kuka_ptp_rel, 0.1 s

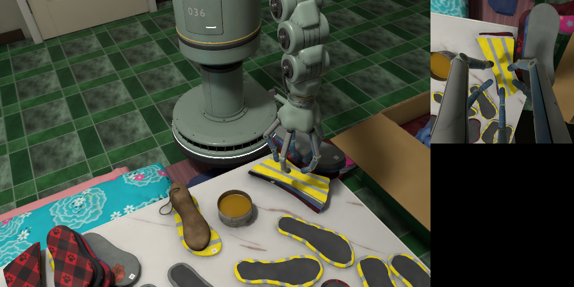R joints -33 31 -3 8 -1 18 -49, 489 357 85, 0 -1 -100, 1 100 -1, 57, tips 0 -42 192, 28 -9 192, 18 25 192, -19 26 192, -28 -9 192. Torso joints 11. Camera 1185 435 807, -67 -28 -68, -32 94 -7

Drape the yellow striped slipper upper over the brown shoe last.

PTP_REL {A1 -0.05, A2 0.56, A3 0.00, A4 -0.47, A5 -0.28, A6 0.08, A7 0.19}
GRIP(44.4)
SET_thumb({thumb_x 0.0, thumb_y 4.2, thumb_z 0.0})
SET_index({index_x -1.6, index_y 0.2, index_z 0.0})
SET_middle({middle_x -2.3, middle_y -2.2, middle_z 0.0})
SET_ring({ring_x 1.5, ring_y -3.4, ring_z 0.0})
SET_little({little_x 1.5, little_y 0.1, little_z 0.0})
